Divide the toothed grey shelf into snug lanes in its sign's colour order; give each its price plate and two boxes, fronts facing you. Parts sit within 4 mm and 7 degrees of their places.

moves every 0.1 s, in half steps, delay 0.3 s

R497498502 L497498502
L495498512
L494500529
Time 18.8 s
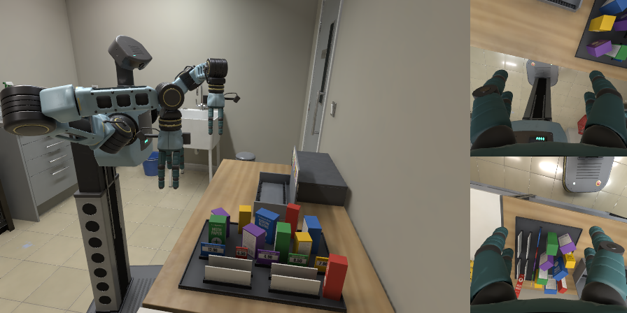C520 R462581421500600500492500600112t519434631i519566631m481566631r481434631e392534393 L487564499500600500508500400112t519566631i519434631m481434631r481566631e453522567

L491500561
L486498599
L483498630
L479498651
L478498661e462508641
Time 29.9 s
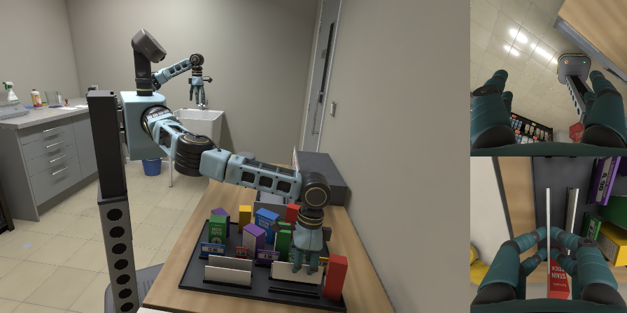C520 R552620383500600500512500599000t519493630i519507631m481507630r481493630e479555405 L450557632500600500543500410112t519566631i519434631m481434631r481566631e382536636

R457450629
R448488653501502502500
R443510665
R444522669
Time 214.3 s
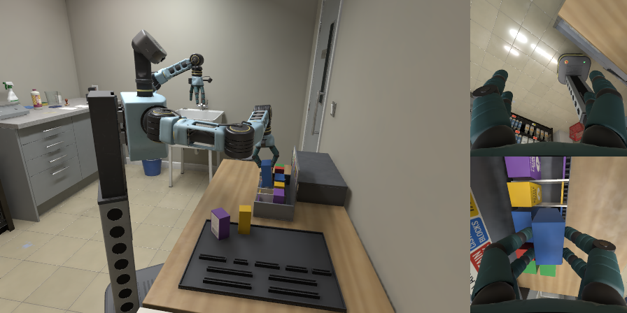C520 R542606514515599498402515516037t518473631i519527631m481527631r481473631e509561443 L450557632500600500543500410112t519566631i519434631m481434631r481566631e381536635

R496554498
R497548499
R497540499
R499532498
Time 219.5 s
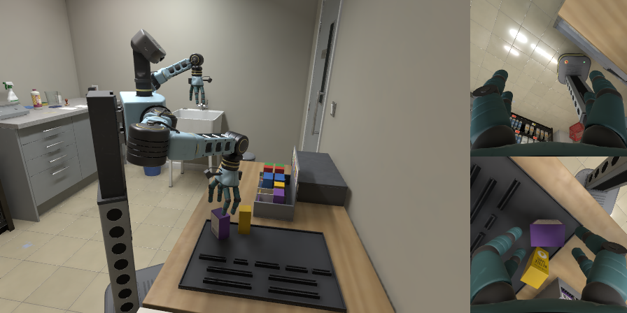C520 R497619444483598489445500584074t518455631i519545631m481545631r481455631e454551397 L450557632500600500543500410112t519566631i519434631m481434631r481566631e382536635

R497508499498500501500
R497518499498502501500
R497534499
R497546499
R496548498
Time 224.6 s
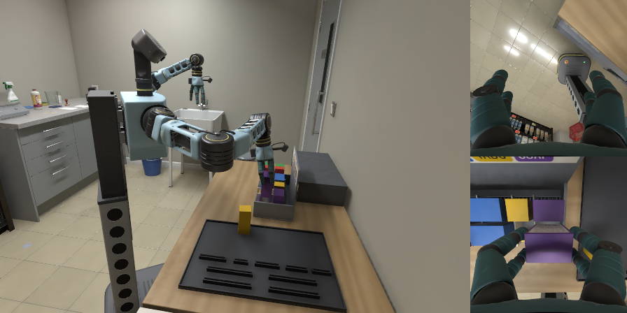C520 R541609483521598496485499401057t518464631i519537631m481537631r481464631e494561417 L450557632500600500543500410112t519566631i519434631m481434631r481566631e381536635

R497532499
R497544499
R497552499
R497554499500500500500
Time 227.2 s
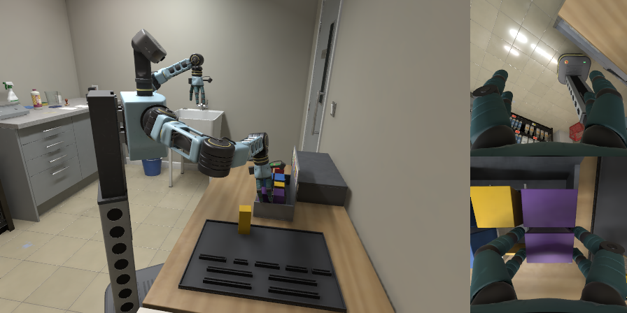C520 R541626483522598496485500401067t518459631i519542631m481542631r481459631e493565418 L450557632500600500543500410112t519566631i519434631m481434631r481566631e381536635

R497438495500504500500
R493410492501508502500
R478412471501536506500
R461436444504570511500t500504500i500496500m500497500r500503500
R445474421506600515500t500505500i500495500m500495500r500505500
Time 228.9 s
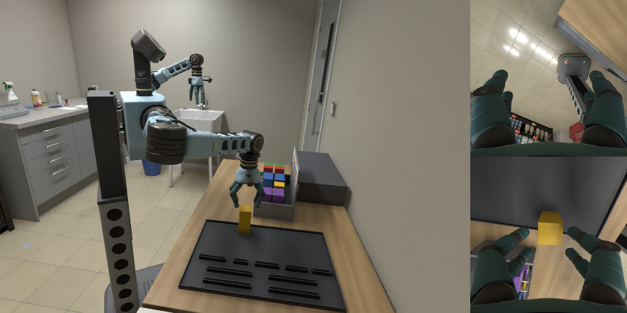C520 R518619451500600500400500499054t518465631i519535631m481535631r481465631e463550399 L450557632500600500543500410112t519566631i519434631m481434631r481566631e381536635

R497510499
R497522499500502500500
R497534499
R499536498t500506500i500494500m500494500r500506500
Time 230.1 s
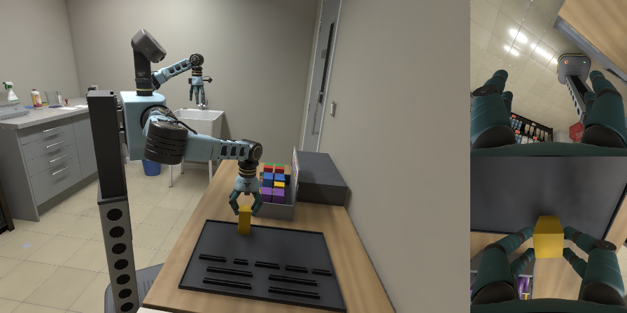C520 R518625450500600500400500502039t518472631i519527631m481528631r481473631e465550399 L450557632500600500543500410112t519566631i519434631m481434631r481566631e381536635

Rt500508498i500486497m500486497r500514497
R499496498m500487497
R499484498
R499466498
R498436501
R499410503
R503390512
R510382524499502498500
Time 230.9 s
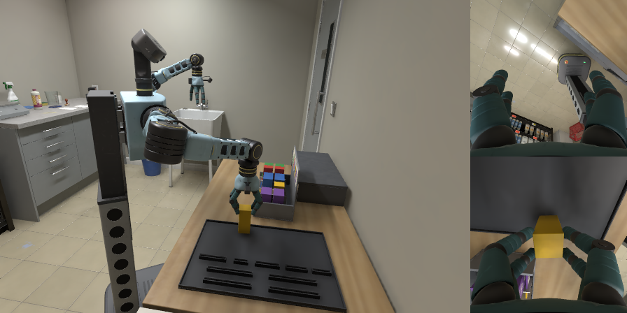C520 R518622450500600500400500502037t518473630i519526631m481527631r481474631e464550399 L450557632500600500543500410112t519566631i519434631m481434631r481566631e381536635

R521392552500504496500
R535408584500506493500
R548436613499510491500
R559462632500512488500
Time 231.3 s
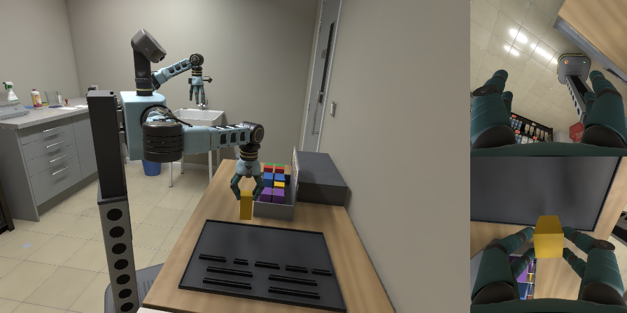C520 R519606452501600500400501502037t518473630i519526631m481527631r481474631e465550399 L450557632500600500543500410112t519566631i519434631m481434631r481566631e381536635

R563480644499512487500
R562488647499512487500e630536607
R557490641499512487500e611526611
R552492629499510487500e591516609
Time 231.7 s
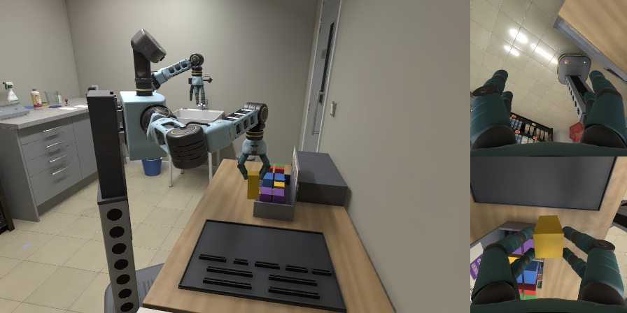C520 R527596469505600499400505507037t518473630i519526631m481527631r481474631e485557409 L450557632500600500543500410112t519566631i519434631m481434631r481566631e381536635

R541492601500508488500e565514592
R528496572e543506565
R516498539501504495500e523506540
R507500517e511504519
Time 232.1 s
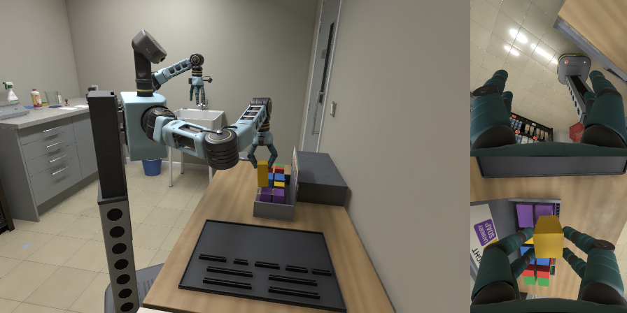C520 R537595491511599497402512514037t518473630i519526631m481527631r481474631e501561427 L450557632500600500543500410112t519566631i519434631m481434631r481566631e381536635

hold
hold
hold
hold
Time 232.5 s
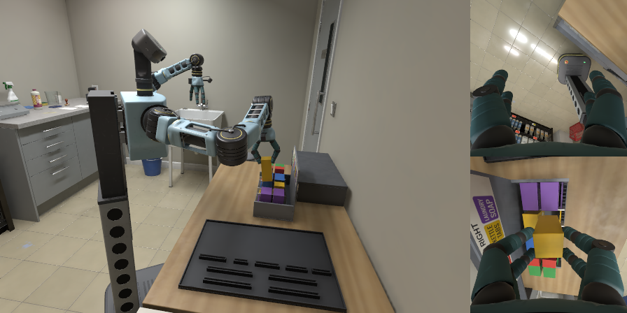C520 R540594498514599497402514516037t518473630i519526631m481527631r481474631e504561432 L450557632500600500543500410112t519566631i519434631m481434631r481566631e381536635

R499510498
R499522498
R499546498
R499560498502502499500
R498558497
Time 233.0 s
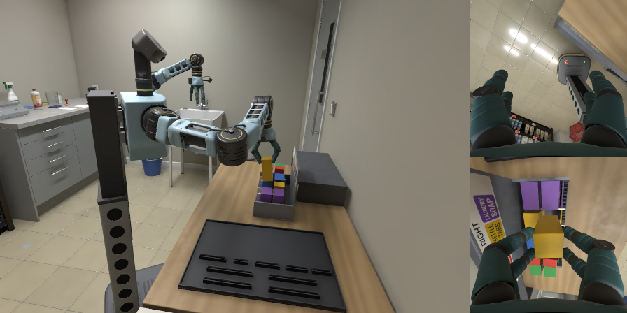C520 R540595498514599498402514516037t518473630i519526631m481527631r481474631e504562431 L450557632500600500543500410112t519566631i519434631m481434631r481566631e381536635

R496542498
R496530498
R497526499
R497528499
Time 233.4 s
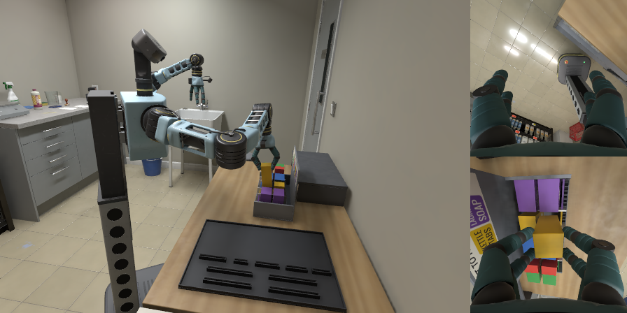C520 R540604498514599498402515517037t518473630i519526631m481527631r481474631e503564430 L450557632500600500543500410112t519566631i519434631m481434631r481566631e381536635

R497534499
R497546499
R497556499
R499554498
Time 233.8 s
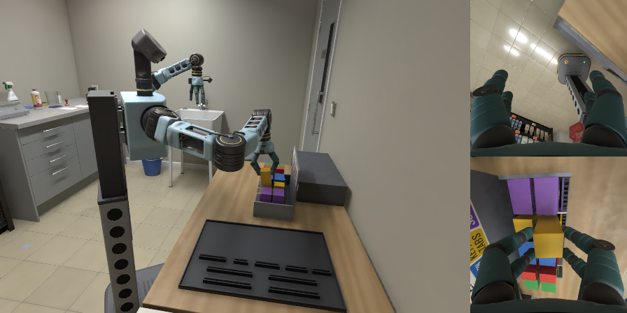C520 R540608498515599498402515517037t518473630i519526631m481527631r481474631e502566429 L450557632500600500543500410112t519566631i519434631m481434631r481566631e381536635

R499550498
R497540499
R497532499
R497518499
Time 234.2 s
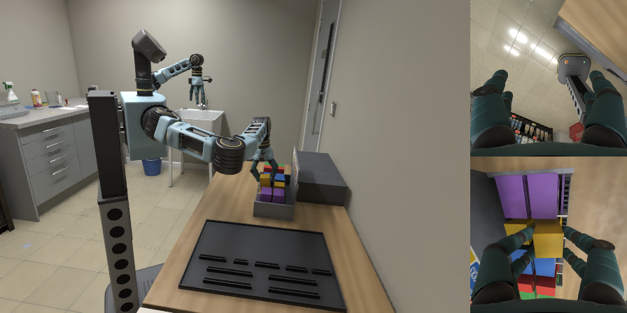C520 R540617498514599498402515517037t518473630i519526631m481527631r481474631e502568429 L450557632500600500543500410112t519566631i519434631m481434631r481566631e381536635

hold
hold
hold
hold
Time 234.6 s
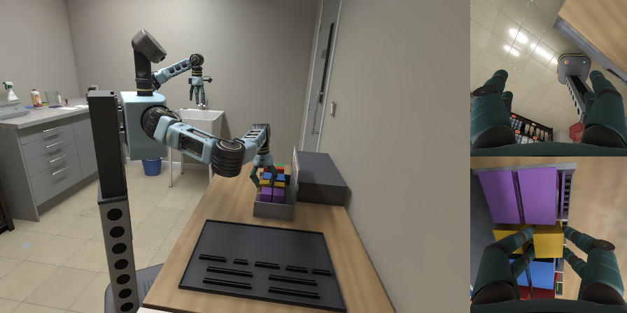C520 R540622498515599498403515517037t518473630i519526631m481527631r481474631e501569429 L450557632500600500543500410112t519566631i519434631m481434631r481566631e381536635

R498500497
R500496496
R499496494
R499498494
R498502497
R498504497
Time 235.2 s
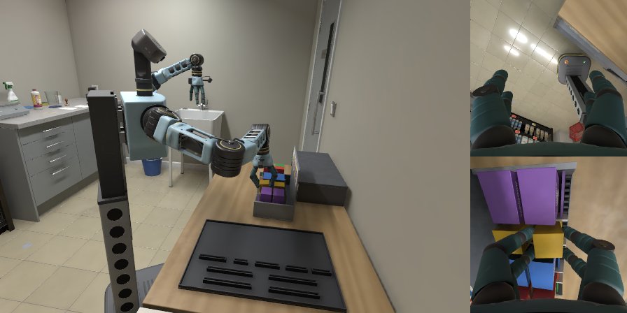C520 R540621498515599498402515517037t518473630i519526631m481527631r481474631e501569429 L450557632500600500543500410112t519566631i519434631m481434631r481566631e381536635

hold
R499504498
R499504498
hold
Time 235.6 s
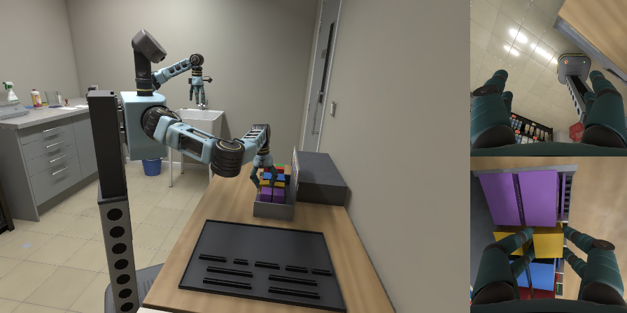C520 R540622498515599498403515517037t518473630i519526631m481527631r481474631e501569429 L450557632500600500543500410112t519566631i519434631m481434631r481566631e381536635

hold
R499500498
hold
hold
R499500498
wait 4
Rt500505499i500492498m500492498r500509497
Rt500501500i500498500m500498500r500503500
Rt500499500i500501500m500501500r500499500
Rt500497500i500503500m500503500r500497500
Rt500496500i500504500m500504500r500496500
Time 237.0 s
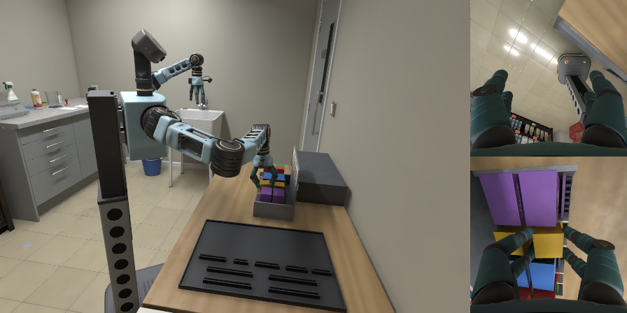C520 R540621498515599498402515517039t518472631i519527631m481528631r481473631e501569429 L450557632500600500543500410112t519566631i519434631m481434631r481566631e381536635

Ri500503500m500503500
hold
Rt500501500
Rt500501500
hold
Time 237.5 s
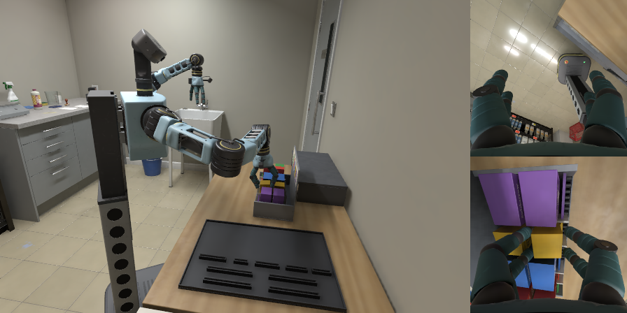C520 R540622498515599498402515517045t518469631i519530631m481531631r481469631e501569429 L450557632500600500543500410112t519566631i519434631m481434631r481566631e381536635

R497494499
R497484499
R496466498
R495436499
R488406500
R480382502i500501500r500499500
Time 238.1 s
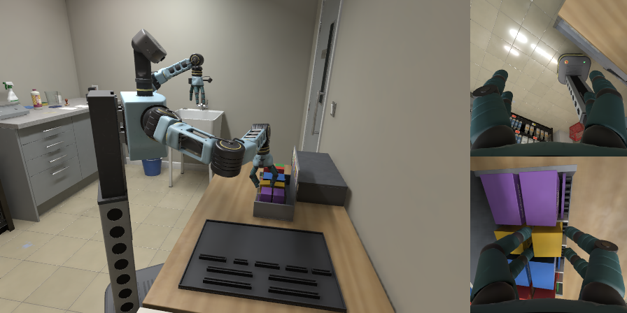C520 R540620498515599498403515517045t518469631i519530631m481531631r481469631e501569429 L450557632500600500543500410112t519566631i519434631m481434631r481566631e381536635

R474378503t500493500i500508500m500507500r500493500
R473398504t500490500i500510500m500510500r500490500
R478426501i500509500
R487456501
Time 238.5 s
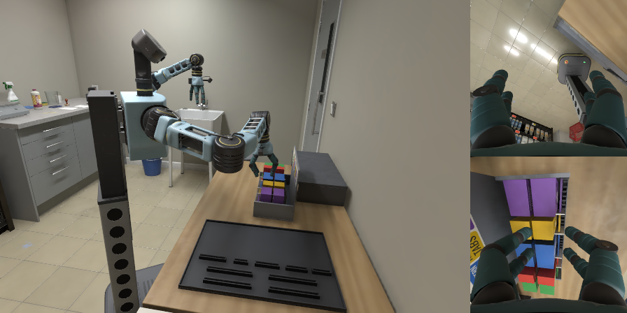C520 R538604498515599498403515517047t518468631i519532631m481532631r481468631e502565429 L450557632500600500543500410112t519566631i519434631m481434631r481566631e381536635

hold
hold
R496498498
hold
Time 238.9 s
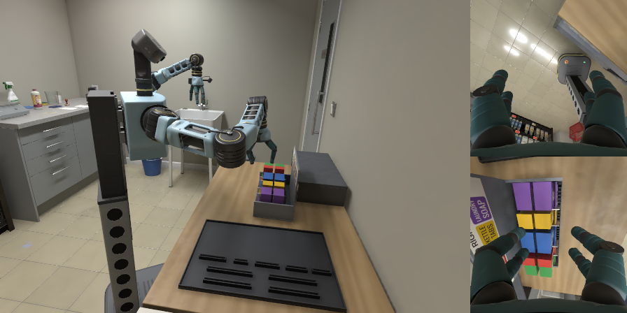C520 R535594499515599498403515517064t518460631i519540631m481540631r481460631e503562430 L450557632500600500543500410112t519566631i519434631m481434631r481566631e381536635

hold
R498500501500498500500t500502500i500499500m500498500r500501500
R502502508500488500500t500511500i500489500m500489500r500511500
R507508517500472500500t500504500i500494500m500494500r500505500
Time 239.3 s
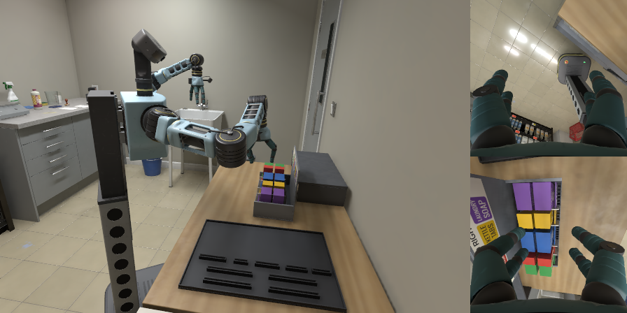C520 R535594498515599498403515517065t518459631i519540631m481541631r481459631e503562430 L450557632500600500543500410112t519566631i519434631m481434631r481566631e381536635

R514518536500442500500t500504500i500496500
R521526552500416500500t500504500i500495500m500495500r500505500
R526534568500392500500t500504500r500505499
R530538575500380500500t500504500m500496500r500504500
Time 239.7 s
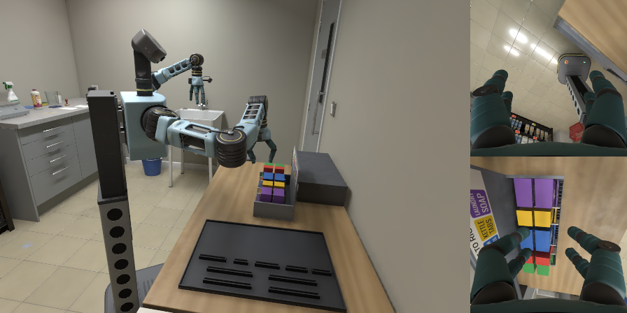C520 R536595501514599500401514504052t518465631i519534631m481534631r481465631e504563432 L450557632500600500543500410112t519566631i519434631m481434631r481566631e381536635

R533540580500374500500t500503500i500496499m500496499r500504499
R534540582502372499500t500506499i500491498m500491498r500509498
R533540580502374499500t500500501i500499500m500500501r500501500
R530536575502382499500t500499501i500502501m500502501
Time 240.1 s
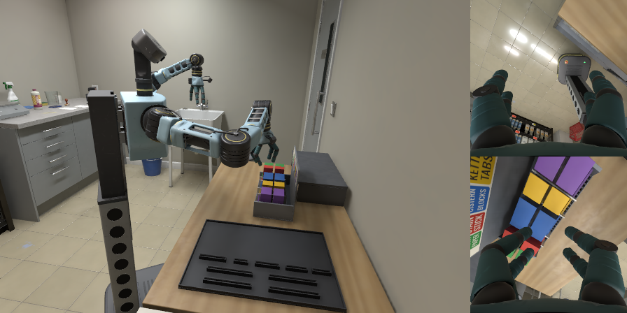C520 R541601512511599507416513447044t518470631i519530631m481530631r481469631e507565439 L450557632500600500543500410112t519566631i519434631m481434631r481566631e381536635

R524530560501404497500i500504501
R516522544501430497500t500499500
R507512524501460497500
R502504511502480499500
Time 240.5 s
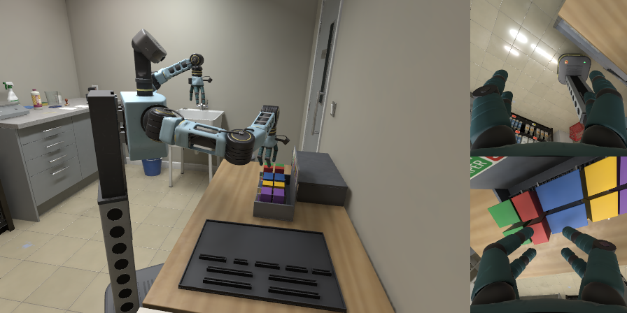C520 R546607525504599512465513407042t518471632i519529631m481529631r481471631e510567450 L450557632500600500543500410112t519566631i519434631m481434631r481566631e381536635

hold
R499500498502498499500
hold
hold
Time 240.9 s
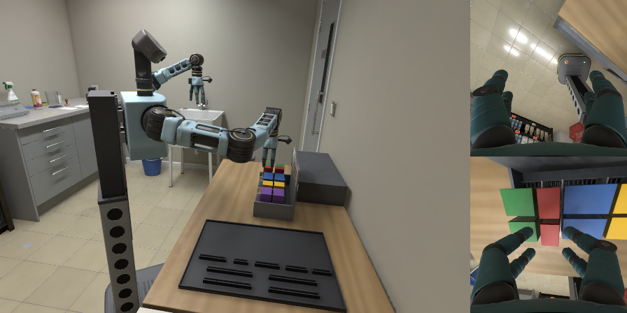C520 R547608528502599513483513402043t518470631i519529631m481530631r481471631e511567454 L450557632500600500543500410112t519566631i519434631m481434631r481566631e381536635

R499508498
R499516498
R501526497500498500500
R501530497
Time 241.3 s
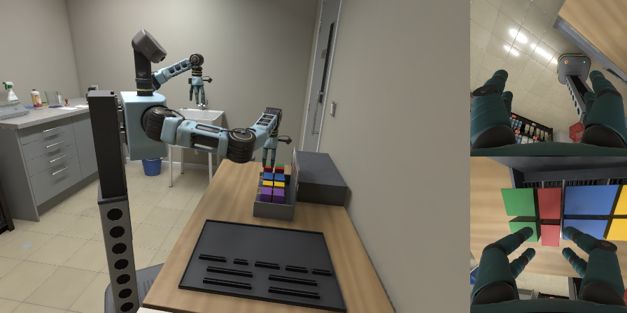C520 R547609528502599514483514402043t518470631i519529631m481530631r481471631e511567453 L450557632500600500543500410112t519566631i519434631m481434631r481566631e381536635

R501528497
R499520498t500506500i500495500m500495500r500505500
R499512498
Ri500495500m500495500
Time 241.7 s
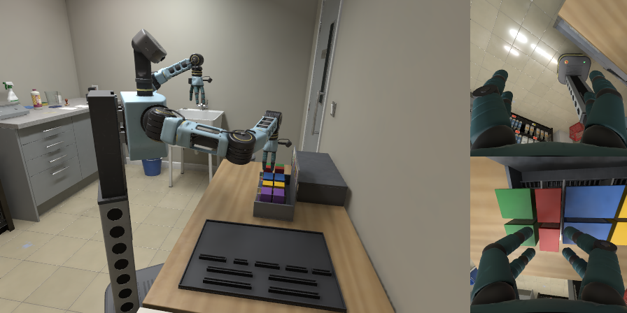C520 R547613528502599513484514402043t518470631i519529631m481530631r481471631e510569453 L450557632500600500543500410112t519566631i519434631m481434631r481566631e381536635

Rt500506500i500495500m500495500r500505500
Ri500495500m500495500r500505500
Rt500502500i500498500m500498500r500502500
Rt500503499i500494499m500494499r500504499
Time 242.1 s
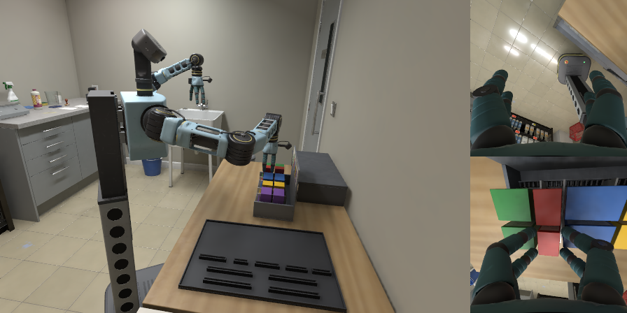C520 R547615528502599514484514402032t518476631i519524631m481524631r481476631e510570453 L450557632500600500543500410112t519566631i519434631m481434631r481566631e381536635

Rt500506497i500489496m500490496r500509497
Rt500509497i500486495m500486495r500513496
R499498498
R499496498i500488496m500488496
R502496499
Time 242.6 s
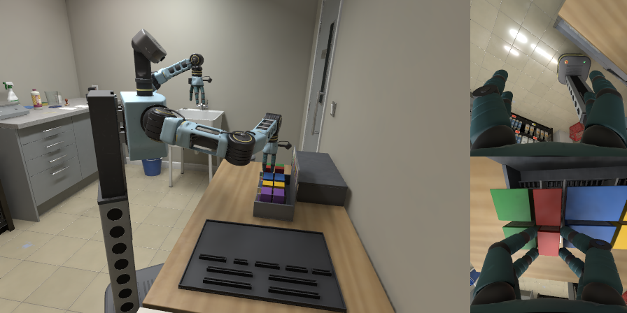C520 R547615528502599514484514402028t518478631i519522631m481522631r481478631e510570453 L450557632500600500543500410112t519566631i519434631m481434631r481566631e381536635

R506496499
hold
R503498498
R499502498
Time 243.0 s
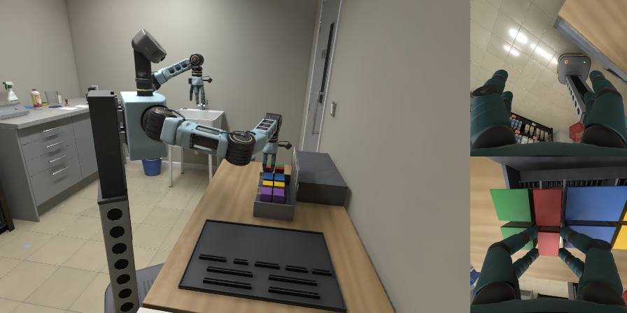C520 R547614528502599514484514402027t518479630i519522631m481522631r481478631e510569454 L450557632500600500543500410112t519566631i519434631m481434631r481566631e381536635

R499504498
hold
hold
hold
